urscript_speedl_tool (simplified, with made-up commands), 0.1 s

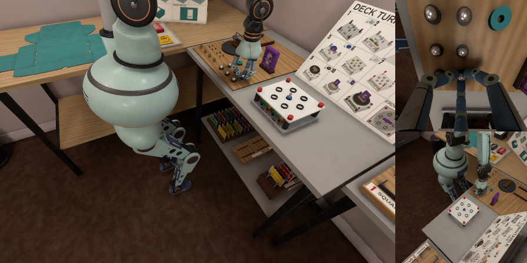R 197 453 684, 1 100 0, 100 -1 -3, 12, tips 0 -14 146, 13 7 146, -12 7 146. Base. Camera 1278, 1 77 64, 100 -2 0

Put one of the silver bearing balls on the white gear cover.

speedl(in_tool([0.000, 0.001, -0.008, 0.00, 0.00, 0.00]), a=5)
rq_move(255)
set_thumb([0.000, 0.011, -0.005])
set_index([-0.011, -0.004, -0.005])
set_middle([0.014, -0.008, -0.003])
set_base([0.000, 0.000, 0.00])
